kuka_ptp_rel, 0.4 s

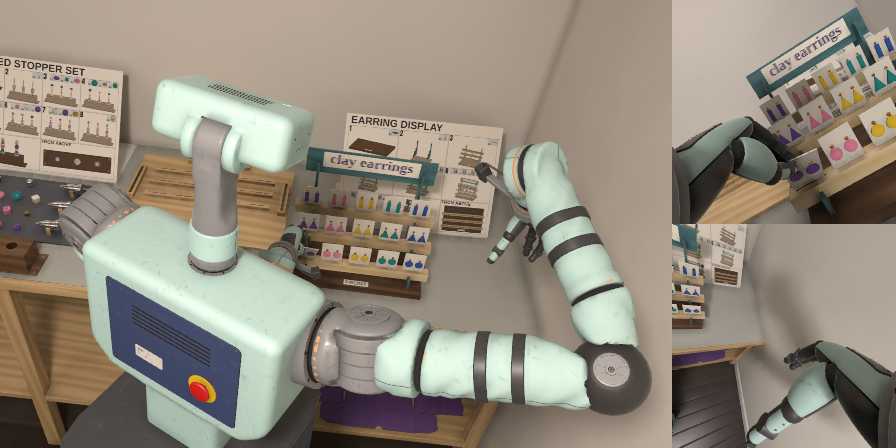R joints 77 102 -37 121 -125 128 -154, 358 -351 422, -23 13 -96, 84 -48 -27, 81, tips 13 -10 103, 18 89 104, 3 90 105. L joints 20 16 -48 117 -9 -107 117, 458 88 117, 57 -2 -82, -73 -47 -49, 0, tips 12 -34 104, 17 -43 105, 4 -45 104. Torso joints 288. Base. Camera -461 -389 1089, 69 30 -65, 49 -87 11

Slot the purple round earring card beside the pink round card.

R: PTP_REL {A1 0.05, A2 -0.06, A3 -0.03, A4 -0.06, A5 -0.07, A6 0.07, A7 -0.07}
L: PTP_REL {A1 1.14, A2 -3.19, A3 8.69, A4 0.32, A5 13.41, A6 -2.89, A7 -5.83}
